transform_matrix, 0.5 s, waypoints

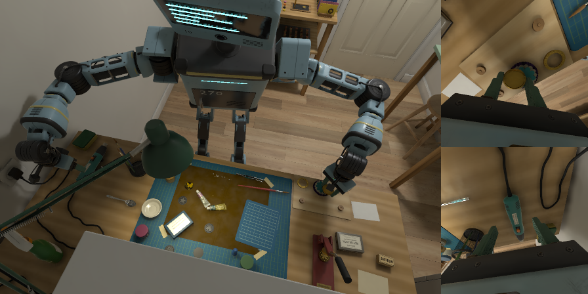R 428 -575 883, -27 5 -96, -19 -98 0, 74. L 415 465 820, 0 0 -100, -84 -55 0, 45. Base. Camera 880 13 1760, -56 -1 -83, -6 100 3
right matrix: 0.943 -0.193 -0.270 0.428 -0.187 -0.981 0.048 -0.575 -0.275 0.005 -0.962 0.883; gripper: 0.074
left matrix: 0.547 -0.837 0.003 0.415 -0.837 -0.547 -0.003 0.465 0.004 -0.001 -1.000 0.820; gripper: 0.045
base: 0.000 0.000 0.000

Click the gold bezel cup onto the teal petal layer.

left matrix: 0.547 -0.837 0.000 0.373 -0.837 -0.547 -0.006 0.483 0.005 0.003 -1.000 0.820; gripper: 0.035
